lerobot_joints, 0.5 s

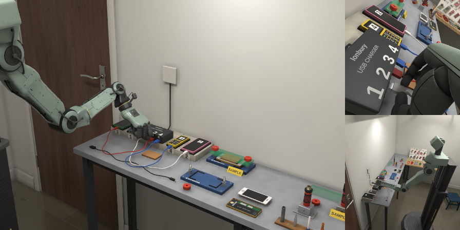R joints 8 31 70 -41 -101 95, 648 -224 842, 6 -8 -100, -33 -94 5, 4, tips 23 39 128, 25 70 131, 8 54 75, -13 51 67. Torso joints 653. Base. Camera -976 -1083 1728, 85 37 -38, 40 -92 0
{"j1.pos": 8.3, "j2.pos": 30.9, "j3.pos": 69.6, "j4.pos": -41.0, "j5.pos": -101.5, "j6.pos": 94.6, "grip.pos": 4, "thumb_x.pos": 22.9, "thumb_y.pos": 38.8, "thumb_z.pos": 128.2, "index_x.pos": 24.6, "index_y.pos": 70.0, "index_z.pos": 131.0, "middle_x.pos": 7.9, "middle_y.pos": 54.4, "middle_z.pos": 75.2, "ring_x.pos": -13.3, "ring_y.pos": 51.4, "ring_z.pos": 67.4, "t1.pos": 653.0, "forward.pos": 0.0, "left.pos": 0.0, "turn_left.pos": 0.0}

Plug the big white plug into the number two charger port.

{"j1.pos": 8.3, "j2.pos": 34.4, "j3.pos": 63.4, "j4.pos": -41.1, "j5.pos": -102.6, "j6.pos": 95.6, "grip.pos": 0, "thumb_x.pos": 23.5, "thumb_y.pos": 43.5, "thumb_z.pos": 126.3, "index_x.pos": 25.6, "index_y.pos": 64.2, "index_z.pos": 128.1, "middle_x.pos": 7.9, "middle_y.pos": 54.4, "middle_z.pos": 75.1, "ring_x.pos": -13.3, "ring_y.pos": 50.8, "ring_z.pos": 67.7, "t1.pos": 653.0, "forward.pos": 0.0, "left.pos": 0.0, "turn_left.pos": 0.0}
